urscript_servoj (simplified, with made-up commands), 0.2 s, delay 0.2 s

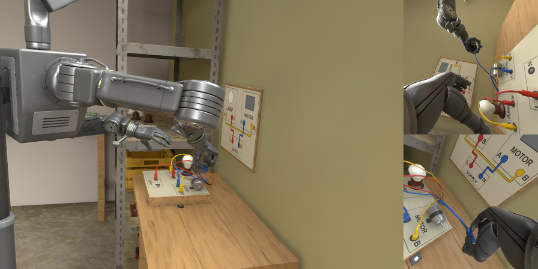R joints 85 69 -106 124 39 -60 83, 481 -261 150, 1 6 -100, 99 -16 0, 2, tips 14 29 90, 16 48 92, 6 38 53, -9 36 47, -19 35 43. L joints 27 36 -52 118 23 -33 -16, 498 8 162, 69 -20 -70, -16 90 -42, 81, tips 13 10 103, 18 -89 104, 3 -90 105, -11 -90 102, -24 -88 86. Torso joints 773. Base. Camera -267 -942 492, 71 67 -21, 69 -72 7
right: servoj([1.4798, 1.2044, -1.8457, 2.1645, 0.6801, -1.0523, 1.4421])
right: rq_move(249)
right: set_thumb([0.014, 0.029, 0.090])
right: set_index([0.016, 0.048, 0.092])
right: set_middle([0.006, 0.038, 0.053])
right: set_ring([-0.009, 0.036, 0.047])
right: set_little([-0.019, 0.035, 0.043])
left: servoj([0.4736, 0.6370, -0.9082, 2.0677, 0.4002, -0.5726, -0.2710])
left: rq_move(0)
left: set_thumb([0.013, 0.010, 0.103])
left: set_index([0.018, -0.089, 0.104])
left: set_middle([0.003, -0.090, 0.105])
left: set_ring([-0.011, -0.090, 0.102])
left: set_little([-0.024, -0.088, 0.086])
set_torso([0.773])
set_base([0.000, 0.000, 0.0000])

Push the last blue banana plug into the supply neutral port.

right: servoj([1.3555, 1.1595, -1.7881, 2.2519, 0.5196, -0.8603, 1.8123])
right: rq_move(253)
right: set_thumb([0.017, 0.043, 0.083])
right: set_index([0.019, 0.035, 0.084])
right: set_little([-0.018, 0.035, 0.043])
left: servoj([0.4735, 0.6363, -0.9085, 2.0664, 0.4004, -0.5718, -0.2711])
set_base([0.000, 0.000, -0.0001])
